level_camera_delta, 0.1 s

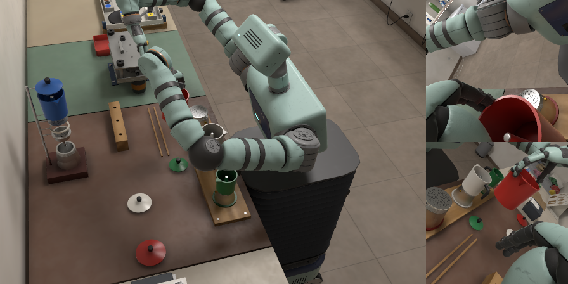R -211 919 1341, 0 100 0, 36 0 -93, 81, tips 13 -8 104, 18 86 105, 3 87 105. L -80 896 1104, 0 100 -1, -37 -1 -93, 81, tips 12 9 104, 18 -88 105, 3 -86 105. Base. Camera 1177, 3 70 71, 100 -4 0

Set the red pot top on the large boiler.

R500500500t500500500i500501500m500500500 L519486541501518500487t502475503i499517504m500511500 B500500500
